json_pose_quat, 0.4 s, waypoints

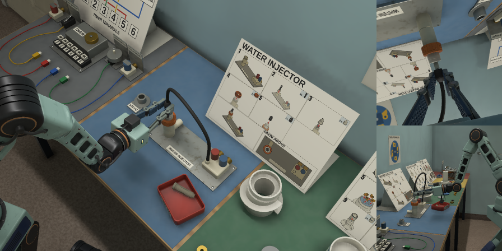R 529 -318 161, 94 -28 -21, 29 96 2, 21. Base. Camera -175 -672 1149, 55 21 -81, 37 -93 0
{"arm": {"position": [0.529, -0.318, 0.161], "rotation": [0.622, 0.122, 0.769, -0.085], "gripper": 0.021}, "base": [0.000, 0.000, 0.000]}

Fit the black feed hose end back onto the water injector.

{"arm": {"position": [0.528, -0.321, 0.156], "rotation": [0.627, 0.054, 0.777, -0.031], "gripper": 0.000}}
